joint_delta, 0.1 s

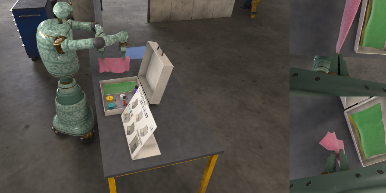R joints 109 28 -108 77 -106 98 -153, 565 -177 220, -1 0 -100, -18 -98 0, 11. L joints 95 -13 -84 80 126 -118 122, 378 -144 224, 0 0 -100, -17 -98 0, 2. Torso joints 335. Base. Camera 280 -1950 1160, 21 76 -61, 97 -26 1

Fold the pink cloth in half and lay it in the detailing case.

R500500500500500500500496 L500500500500500500500498 B500500500
